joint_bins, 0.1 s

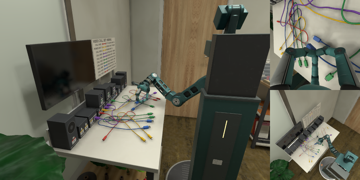R joints -64 37 90 80 -98 126, 104 501 57, -55 26 -80, 72 -34 -61, 1, tips 0 -6 134, 9 5 137, -9 5 138. Torso joints 487. Base. Camera -896 280 535, 91 22 -35, 23 -97 -1

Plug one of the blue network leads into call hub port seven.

128 124 135 115 145 136 0 128 128 127 127 128 127 129 128 127 128 128 128 128
